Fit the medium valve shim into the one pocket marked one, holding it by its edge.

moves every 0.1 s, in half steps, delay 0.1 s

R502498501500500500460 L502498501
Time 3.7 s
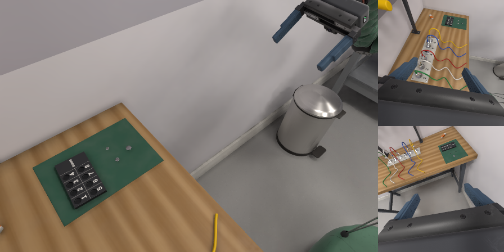C549 R557578367436562455445503583110e662622461 L539567212443564551573511568110e655452134

R488500497500500500460
R466506491501502498460
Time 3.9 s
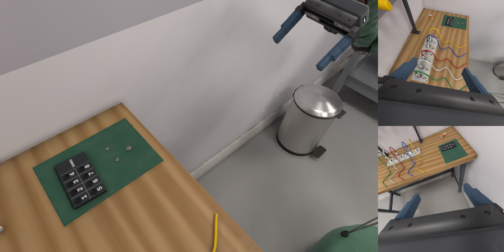C549 R556578367436562455445503583085e661622460 L539567212443564551573511568110e655452134

R441512486502502497460
R419518480505504496460 L503498499
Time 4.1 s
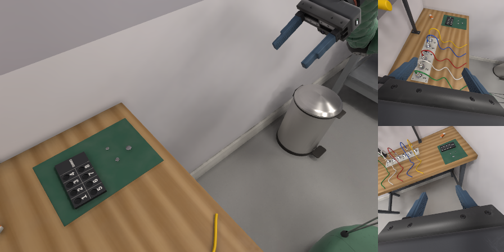C549 R549580365437564456445503584051e654623458 L539567212443564551573511568110e655452134

R408522479506504494470
R408524479505504496500 L503496499
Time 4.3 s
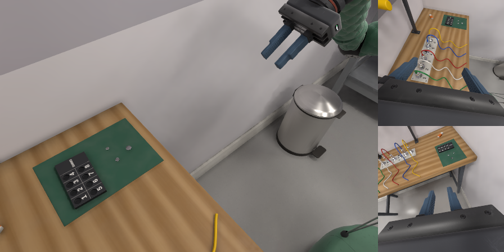C549 R539583363438566458447503585021e645623455 L539567212443564551573511568110e655452134

R410524480505504496500e421516449
R411526478503504495500
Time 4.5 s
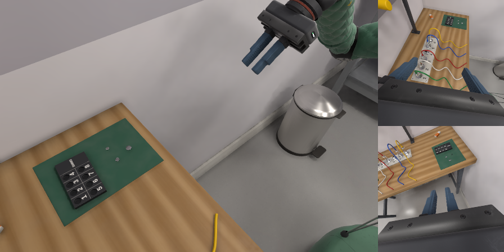C549 R528586361438568460448502585021e636624450 L539567212443564551573511568110e655452134

R409530477503504495500
R410532480505504496500
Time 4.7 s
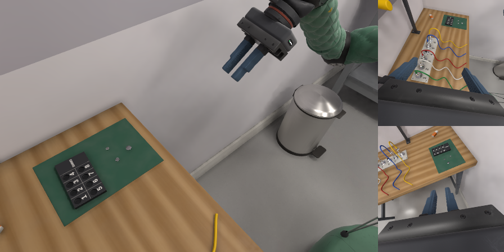C549 R518589358439570462449503586021e629625445 L539567212443564551573511568110e656452134

R410534480505506496500
R410536480505506496500
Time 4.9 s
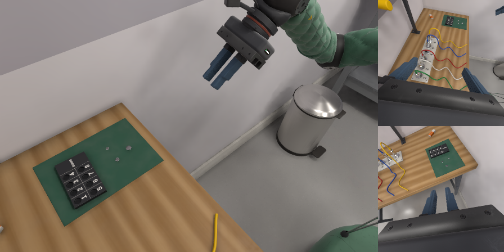C549 R505594355440572465451502587021e622625440 L539567212443564551573511568110e656452134

R413538479506504494500 L503496502
R415540478505504496500e442504445
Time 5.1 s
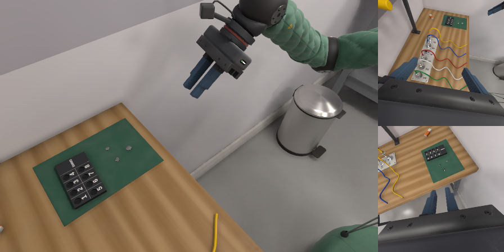C549 R496599352442575467452501588021e615625435 L539567212443564551573511568110e656452134

R414544480505504496500e447506441
R414548480503504495500
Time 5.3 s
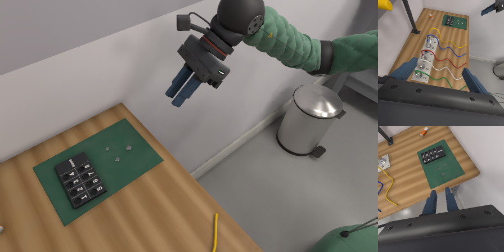C549 R488603350443576469453501588021e609626429 L539567212443564551573511568110e656452134

R422542482503504495500
R434542482505504496500
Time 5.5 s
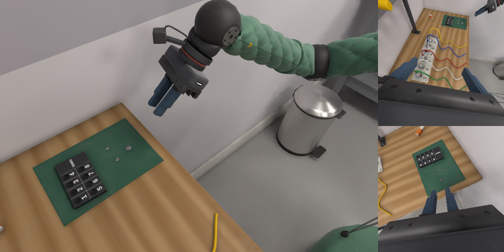C549 R477609348445578471454501589021e604625424 L539567212443564551573511568110e656452133

R449532489504504498500
R465524493
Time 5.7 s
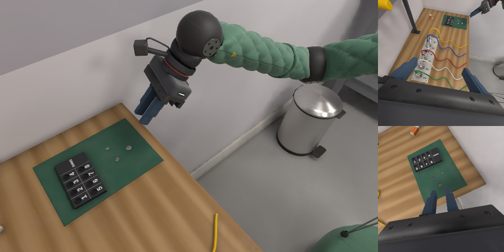C549 R472613346445579472455500589021e600624421 L539567212443564551573511568110e656452134

R480512498500502500500
hold
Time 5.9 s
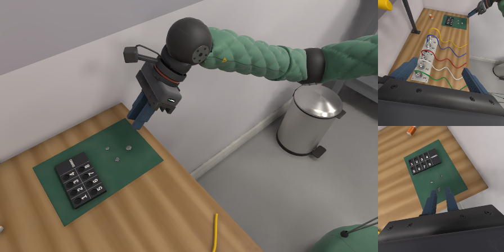C549 R470614346445579473456500590021e599624419 L539567212443564551573511568110e656452134

hold
hold
hold
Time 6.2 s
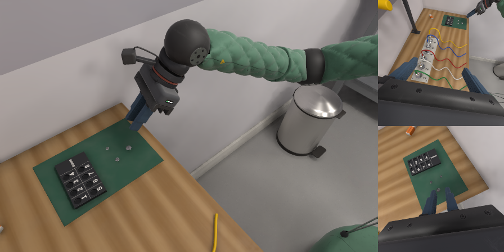C549 R470614346445579473456500590021e599624419 L539567212443564551573511568110e656452133

hold
R503496502
R505496503
hold
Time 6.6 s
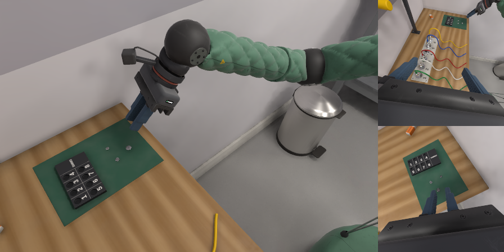C549 R471614346445579473456500590021e599624419 L539567212443564551573511568110e656452133

hold
R500496500
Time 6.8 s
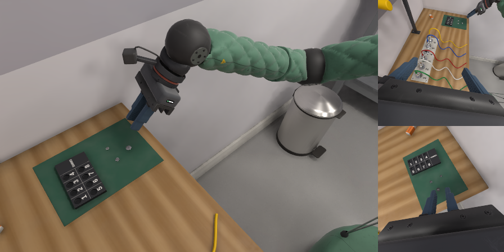C549 R471614346445579473456500590021e599624419 L539567212443564551573511568110e656452133

R493500489502500497500
R485506475504500493500
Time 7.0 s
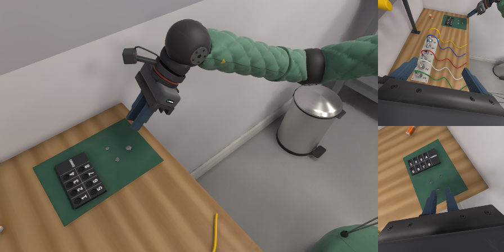C549 R470614346445579473456500590021e598624418 L539567212443564551573511568110e656452133

R475514460506500490500
R468520451505500487500
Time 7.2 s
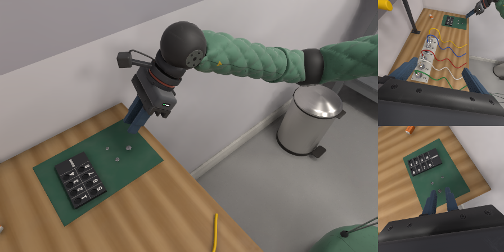C549 R467616340449582475456500590021e594622414 L539567212443564551573511568110e656452133

R470532452506500485500e454490436
R473538459508500486500
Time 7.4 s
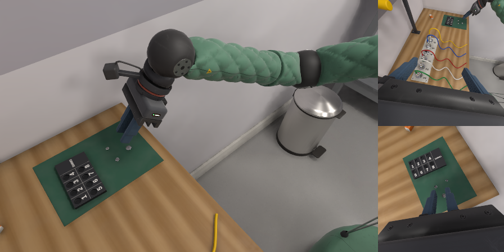C549 R464618336453585476456500590021e589621408 L539567212443564551573511568110e656452134

R482532471506500490500
R492518486503500495500
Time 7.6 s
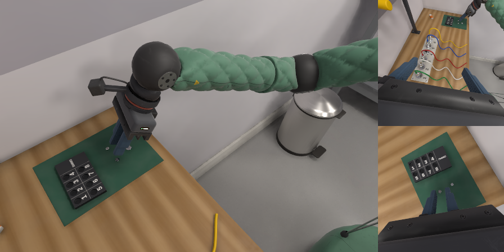C549 R461623332457588479456500590021e586620404 L539567212443564551573511568110e656452134

R499510497
L502496504
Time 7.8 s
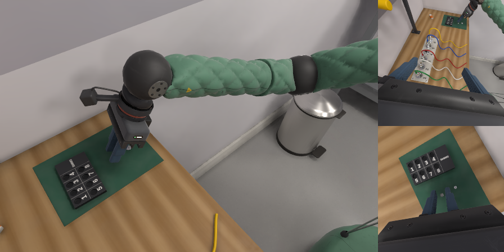C549 R460625331459589480456500590021e585620403 L539567212443564551573511568110e656452134

hold
hold
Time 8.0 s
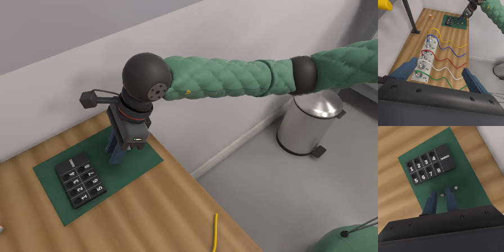C549 R460625331459589480456500590021e585620403 L539567212443564551573511568110e656452134

R504506500
R506514501 L503496502
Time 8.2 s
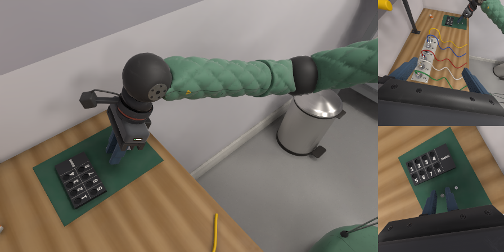C549 R460626330459589480456500590021e586620403 L539567212443564551573511568110e656452134

R505516503
R502508504
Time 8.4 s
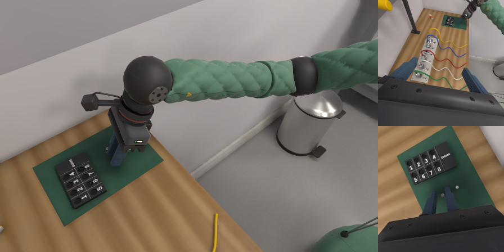C549 R461628331459589480456500590021e586621403 L539567212443564551573511568110e656452134

R502502504
hold
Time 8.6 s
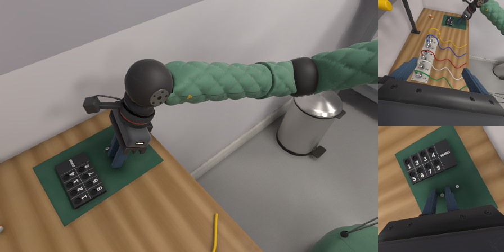C549 R461629331458589479456500590021e587621403 L539567212443564551573511568110e656452134

L502498501
hold
R502500501501500498497
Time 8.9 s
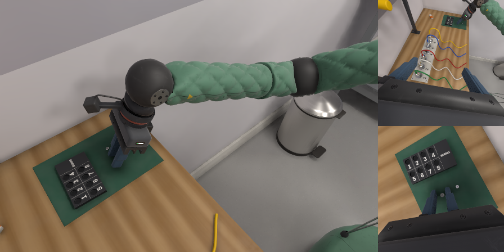C549 R461629331458588479456500590021e587621403 L539567212443564551573511568110e656452133

hold
R501498503
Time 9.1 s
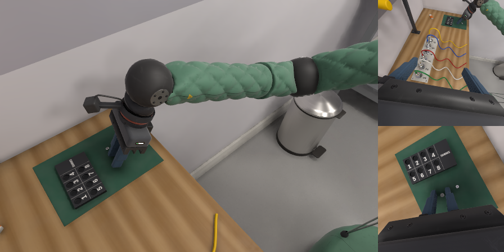C549 R461629331459589480456500590019e586621403 L539567212443564551573511568110e656452133

R501498503500500500497
hold
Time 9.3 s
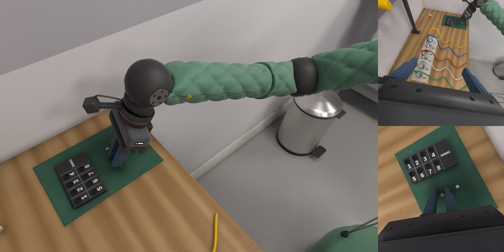C549 R461629331459589480456500590016e586621403 L539567212443564551573511568110e656452134

R502498501500500500497
hold
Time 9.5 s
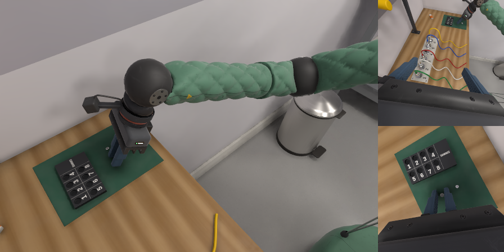C549 R461629331459589480456500590014e586621403 L539567212443564551573511568110e656452134

R501498503500500500497
hold
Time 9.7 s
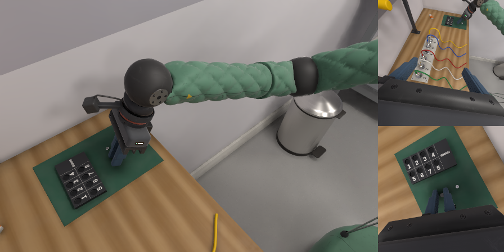C549 R461629331459589480456500590011e586621403 L539567212443564551573511568110e656452134

R503498502500500500497
hold
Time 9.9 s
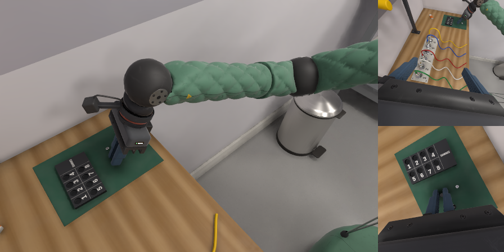C549 R461629331459589480456500590008e586621403 L539567212443564551573511568110e656452133

R502498501
hold
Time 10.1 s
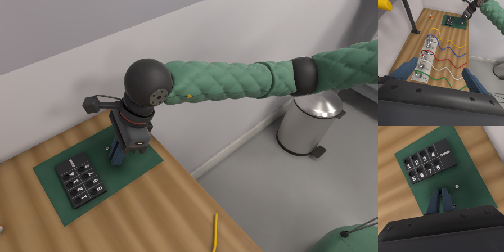C549 R461629331459589480456500590008e586621403 L539567212443564551573511568110e656452134

R500494500
R497480494
R491464481
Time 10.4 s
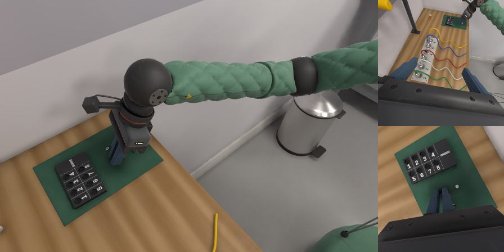C549 R460627330459589480456500590009e585620402 L539567212443564551573511568110e656452134

R479462457
R467470437e457478435
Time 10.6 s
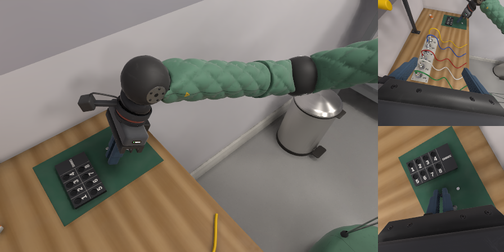C549 R459624328459589480456500590009e582618399 L539567212443564551573511568110e656452133

R462482427e457480424
R463492425 L502496501
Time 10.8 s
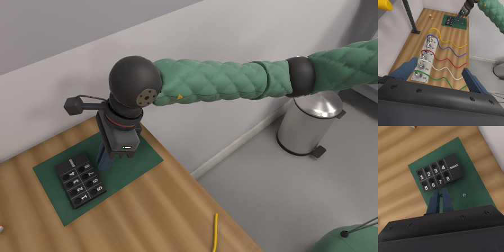C549 R455622320459589480456500590009e577616391 L539567212443564551573511568110e656452134

R467502434
R471510443
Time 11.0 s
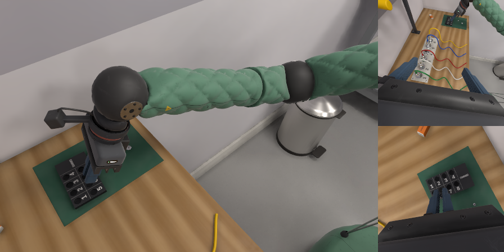C549 R449622310460589480456500590009e573613385 L539567212443564551573511568110e656451134

R482516467
R491516483
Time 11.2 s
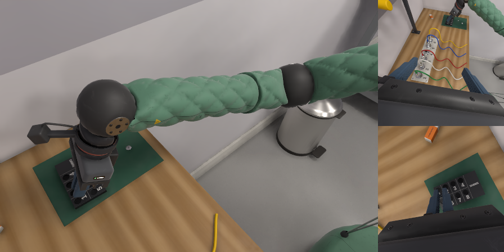C549 R447624306460589480456500590009e572612381 L539567212443564551573511568110e656451134

R497510494 L502496504
R501504498
